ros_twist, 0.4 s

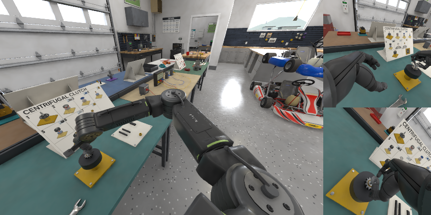R 549 -6 130, 0 0 -100, 93 38 0, 13, tips 14 21 91, 15 55 92, 5 38 54, -9 35 48, -18 35 44. L 432 231 202, 19 -72 -67, -97 -26 0, 46, tips 13 -10 105, 20 -68 105, 5 -69 106, -8 -33 55, -18 -33 50. Base. Camera 120 -57 544, 63 -56 -54, -66 -75 0

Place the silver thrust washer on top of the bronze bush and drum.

right_twist: {linear: {x: 0.001, y: 0.001, z: -0.027}, angular: {x: 0.00, y: 0.00, z: 0.00}}
right_gripper: {position: 0.000}
right_thumb: {thumb_x: 0.000, thumb_y: 0.000, thumb_z: 0.000}
right_index: {index_x: 0.000, index_y: 0.000, index_z: 0.000}
right_middle: {middle_x: 0.000, middle_y: 0.000, middle_z: 0.000}
right_ring: {ring_x: 0.000, ring_y: 0.000, ring_z: 0.000}
right_little: {little_x: 0.000, little_y: 0.000, little_z: 0.000}
left_twist: {linear: {x: 0.000, y: 0.000, z: 0.000}, angular: {x: 0.00, y: 0.00, z: 0.00}}
left_gripper: {position: 0.046}
left_thumb: {thumb_x: 0.000, thumb_y: 0.000, thumb_z: 0.000}
left_index: {index_x: 0.000, index_y: 0.000, index_z: 0.000}
left_middle: {middle_x: 0.000, middle_y: 0.000, middle_z: 0.000}
left_ring: {ring_x: 0.000, ring_y: 0.000, ring_z: 0.000}
left_little: {little_x: 0.000, little_y: 0.000, little_z: 0.000}
cmd_vel: {linear: {x: 0.000, y: 0.000}, angular: {z: 0.000}}
